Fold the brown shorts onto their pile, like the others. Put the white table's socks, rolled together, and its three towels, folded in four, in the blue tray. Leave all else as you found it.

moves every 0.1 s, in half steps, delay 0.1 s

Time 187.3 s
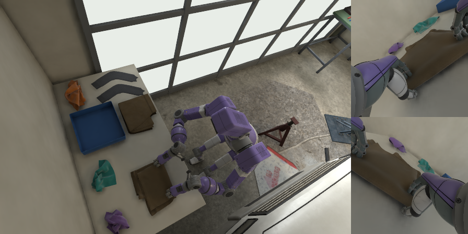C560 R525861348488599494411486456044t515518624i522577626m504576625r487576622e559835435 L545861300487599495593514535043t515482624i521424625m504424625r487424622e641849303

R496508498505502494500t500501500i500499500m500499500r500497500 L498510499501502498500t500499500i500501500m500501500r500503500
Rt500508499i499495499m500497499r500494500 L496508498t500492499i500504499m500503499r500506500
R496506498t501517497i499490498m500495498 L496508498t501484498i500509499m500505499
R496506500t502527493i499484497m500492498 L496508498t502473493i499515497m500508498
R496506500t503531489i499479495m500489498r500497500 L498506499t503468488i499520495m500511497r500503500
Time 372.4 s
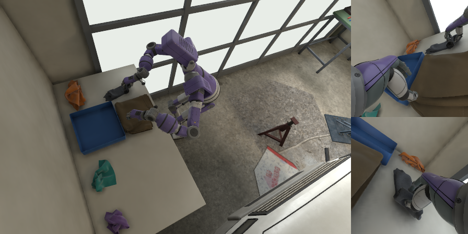C560 R448855509482598497403481484008t516540622i521563625m504562625r487559622e497816589 L472824421484599505593517468051t515486624i521420626m504420626r488419622e570799385

R526484511504496473500
R522486509504494473500i499490497e490474502
R515488505505494471500m500495499
R504490502507494472500r500499500
R495492497509492473500
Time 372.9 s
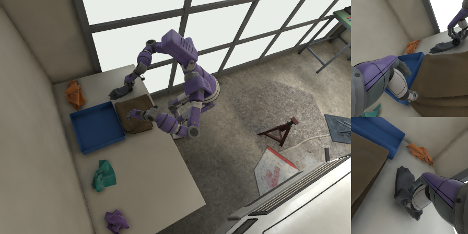C560 R455852511506600501402506479008t516539622i520562625m504562625r487559622e495810589 L472824421484599505593517468051t515486624i521420626m504420626r488419622e570799385

R487494494509490473500t501513495i500490497m500495498
R484494492507490472500r500499500
R480494490506490474500
R478496489508490475500
R478498487508490475500
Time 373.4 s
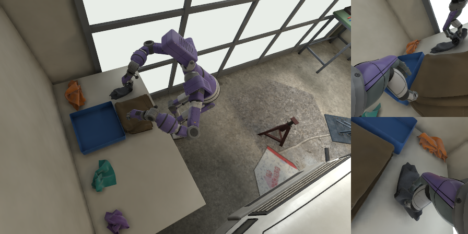C560 R453850510530595509409532473007t517539622i521562625m504561625r487558622e490806582 L472824421484599505593517468051t515486624i521420626m504420626r488419622e570799385

R478500487508490475500i500490497
R476504486510490476500
R476508486512488477500
R474514485512488477500r500499500
R472520484512488477500
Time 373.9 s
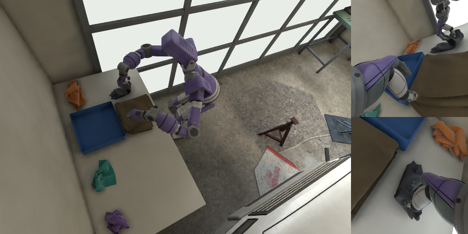C560 R448850507549584521422554468007t517539622i521561625m504561624r487558622e485803567 L472824421484599505593517468051t515486624i521420626m504420626r488419622e570799385

R470524483511488478500
R472526484510488480500
R479520488507490486500
R486514493504494491500
hold
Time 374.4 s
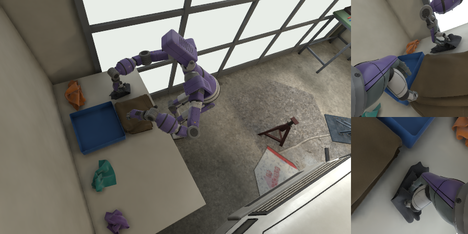C560 R442855503562570534439571466007t517539622i521561625m504561624r487557622e485798539 L472824421484599505593517468051t515486624i521420626m504420626r488419622e570799385

hold
hold
R500502500
hold
hold
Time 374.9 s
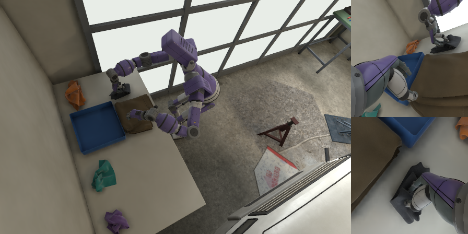C560 R441856503563570535439572466007t517539622i521561625m504560624r487557622e485798538 L472824421484599505593517468051t515486624i521420626m504420626r488419622e570799385

R499504497500498500500
R497508496
R496510496499496502500
R496508496
hold
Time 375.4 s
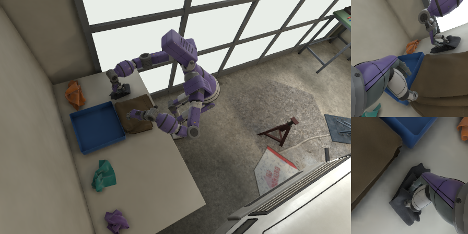C560 R440857503561570536439571465007t517539622i521561625m504560624r487557622e485798536 L472824421484599505593517468051t515486624i521420626m504420626r488419622e570799385

R500502500
R500502500
Rt500514495
hold
Ri499490497
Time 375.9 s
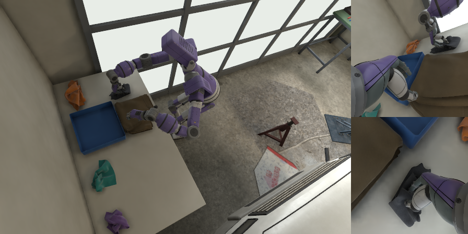C560 R440858502561570536439571464007t517539623i521561625m504560624r487557622e486798535 L472824421484599505593517468051t515486624i521420626m504420626r488419622e570799385

Rm500495499
R498500499498500504500
R498500499495500511500r500499500
R499500502492500516500t500515495i500489497
R499498502488500519500m501495498
R498498499487500522500t500512496i500491497m501496498
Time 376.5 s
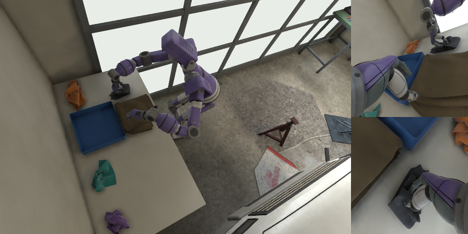C560 R440858502553578532432562461007t517539623i521561625m504560625r487556622e484801547 L472824421484599505593517468051t515486624i521420626m504420626r488419622e570799385

R498498499487500522500t499504498i500495498m500498499r500502500e500512567
R497500501487500522500t498494501i500501500m500503500r500507499
R497500501485500522500i499500500m500501500r500505499
R498500499484500523500t498491501i500505500m500505500r500507500
R496500498486500524500t499495501i500502500m500501500r500501500
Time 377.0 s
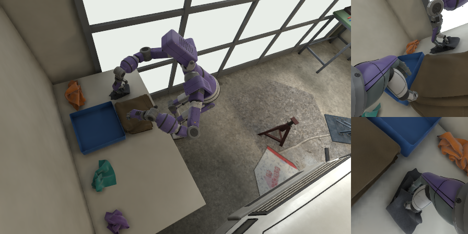C560 R438858502538590522422544455014t515533624i521562626m504562625r487562621e485804560 L472824421484599505593517468051t515486624i521420626m504420626r488419622e570799385

R496500498487500522500t499491500i500505500m500505500r500505500
R496498498487500522500t500496500i500501500m500501500r500501500
R498498499487500522500t500494500i500503500m500504500r500504500
R500496500487500522500t500497500i500501500m500501500r500502500
R500494500487500522500t500496500i500503500m500503500r500503500
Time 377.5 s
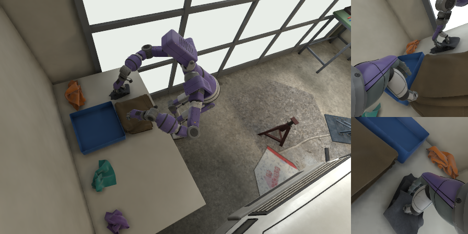C560 R437858501518598511415521451029t515523625i521567626m504567625r487567621e487808571 L472824421484599505593517468051t515486624i521420626m504420626r488419622e570799385

R500488500487500522500i500501500
R502486501488502521500t501497499i500502500m500502500r500503500e514504536
R502482501488502519500i500502500m500502500
R502480501492506512500t500501500i500503500m500502500r500502500
R501476503496510503500m500502500r500502500
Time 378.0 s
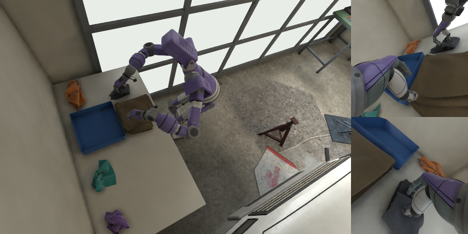C560 R437854500499600500413499451036t515519624i521570626m504570625r487571622e491810580 L472824421484599505593517468051t515486624i521420626m504420626r488419622e570799385

R501472503501510498500i500502500m500502500
R503472504501510498500r500502500
R504476502501508498500
R502484501
R500492500500502500500
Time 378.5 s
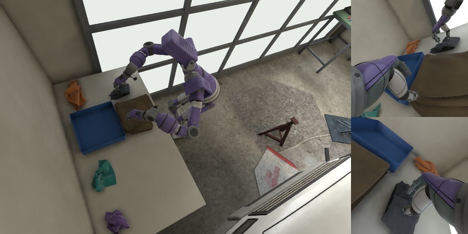C560 R437847501500600500409500458037t515521624i521573626m504573625r487574622e490808580 L472824421484599505593517468051t515486624i521420626m504420626r488419622e570799385

hold
hold
R509500504499502502500t500499500i500501500m500501500
R515500510498502504500t500497500i500502500m500502500r500502500
R522502513499504506500t500495500i500505500m500505500r500505500
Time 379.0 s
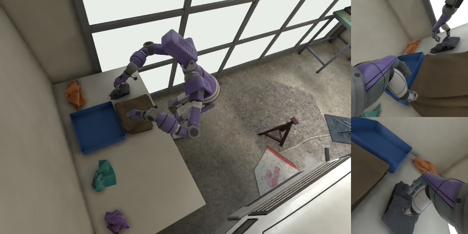C560 R439847502498600499409498460039t515520624i521574626m504574625r487574622e491808582 L472824421484599505593517468051t515486624i521420626m504420626r488419622e570799385

R523504516498504508500t500498500i500502500m500502500r500502500
R524506514496504509500t500494500i500506500m500506500r500505500
R521506512496502509500t500498500i500502500m500502500r500502500
R518508509496502509500t500493500i500506500m500506500r500507500
R516512508497500510500t500498500i500502500m500502500r500502500
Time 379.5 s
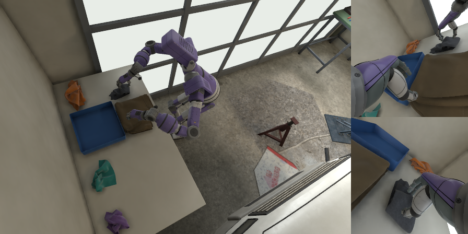C560 R443848505491600497408490462050t515515624i521579626m504579625r487580622e494811587 L472824421484599505593517468051t515486624i521420626m504420626r488419622e570799385

R515516505498500508500t500493500i500506500m500506500r500506500e512506517
R513518504496500507500t500498500i500502500m500502500r500502500
R509522504496500507500t501494500i500506500m500506500r500506500
R507528504497500505500t501498500i500502500m500502500r500502500
R504532502t500496500i500503500m500503500r500503500
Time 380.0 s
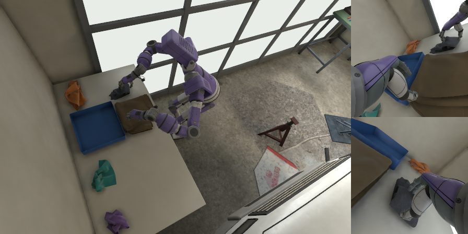C560 R447853506483598494409482463065t515507624i521587626m504587626r487587622e498814592 L472824421484599505593517468051t515486624i521420626m504420626r488419622e570799385

R503534499t500498500m500502500
R500528500
R500520500
R500510500
hold
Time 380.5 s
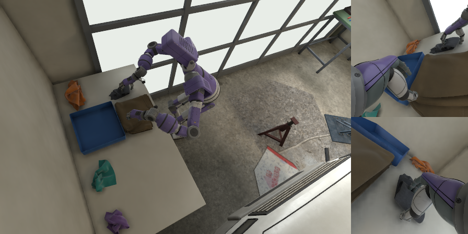C560 R447859506483598493409482463068t515505624i521588626m504589625r487589622e499817592 L472824421484599505593517468051t515486624i521420626m504420626r488419622e570799385

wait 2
R498502499t500502500i500498500m500497500r500498500
R496504498499500502500t500505500i500499500m500499500r500495500
R495504497t500502500m500498500r500498500
R495504497t500504500i500496500m500495500r500495500
R493504496t500504500
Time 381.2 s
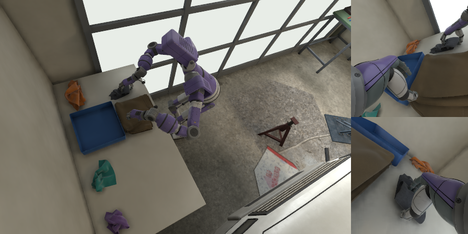C560 R446860506482598493409481463062t515509624i521586626m504586625r487585622e500818591 L472824421484599505593517468051t515486624i521420626m504420626r488419622e570799385

R495504497499498502500t500504500i500496500m500495500r500495500
R495504497t500504500i500496500m500495500r500496500
R496504498499500502500t500504500i500495500m500495500r500495500
R495504497t500504500i500495500m500495500
R495504497499500502500t500504500i500495500m501495500r500495500
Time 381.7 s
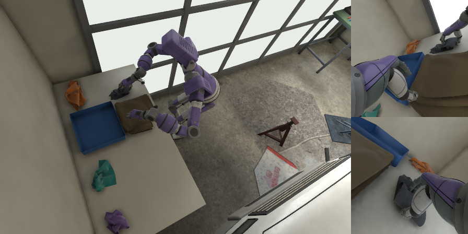C560 R444860505480598492410479463049t515515624i521579626m503579625r487578622e500818591 L472824421484599505593517468051t515486624i521420626m504420626r488419622e570799385

R495504497t500504500i500495500m501495500
R496504498498500504500t500504500i500495500m500495500r500495500
R496504498497500505500t500504500i500495500m500495500
R495504497497500505500t500504500i500494500m500495500r500496500
R495504497497500505500t500504500m500495500
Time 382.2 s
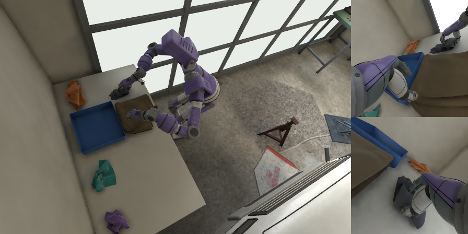C560 R443860505476597491410475463038t515520625i521573626m504572625r487572622e500819591 L472824421484599505593517468051t515486624i521420626m504420626r488419622e570799385

R495504497497500505500t500505500i500494500m500495500r500496500
R495504497497500505500t500505500m500496500
R495504497497500505500t500505500i500494500m500495500r500495500
R496504498497500505500t500506500
R496504498496500507500t500506500i500494500m500495500r500495500e503502504
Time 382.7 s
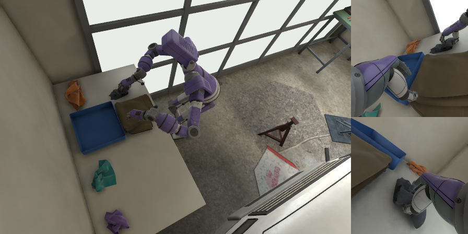C560 R441860504471595488412469464027t515525625i521566626m504566625r487566622e501820591 L472824421484599505593517468051t515486624i521420626m504420626r488419622e570799385

R498506499496500507500t500507500m500495500
R498506499497500505500t500506499i500495499m500498500r500495500
Rt501514496i500490497m500496498r500493500
Rt501521494i500486496m501493498
R500504500t501517495i500489497r501495499
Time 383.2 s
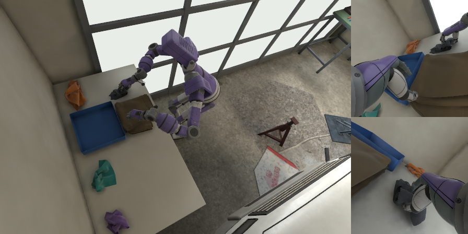C560 R441860504468594486413465465017t516531624i521562626m504563625r487560623e502821591 L472824421484599505593517468051t515486624i521420626m504420626r488419622e570799385

Rt501518494i499488496m500494498
Rt501519494i499487496
hold
Rr500497499
Ri499487495m501494498
Rt501519493r500496499
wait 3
R504498502503500495500
R509490504505500489500
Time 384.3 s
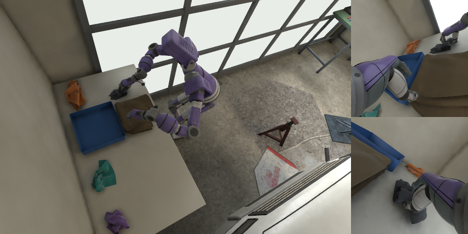C560 R441860504468594486413465465012t516534624i521560626m504561625r487557622e501820592 L472824421484599505593517468051t515486624i521420626m504420626r488419622e570799385

R514482507509500482500
R518476509511500478500
R520474510510500476500
R523478512511500474500
R526482511511500474500
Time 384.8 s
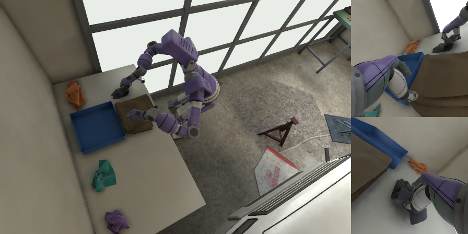C560 R445855506482598493409481463011t516534624i521560626m504560625r487556622e498815591 L472824421484599505593517468051t515486624i521420626m504420626r488419622e570799385

R526482511511500474500
R523486512511500474500
R520486510511500474500i499487496
R511490505511500474500e481476484
R504490502511498474500
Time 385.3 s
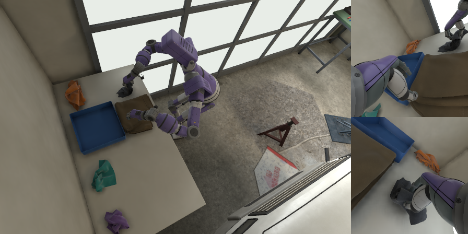C560 R453851509505600502408506462011t516534624i521560625m504560625r487556622e495810590 L472824421484599505593517468051t515486624i521420626m504420626r488419622e570799385

R495492497512496475500m500495498
R489494495512496475500
R483494489511496474500
R481494488511496474500
R479496488512496475500t501519493
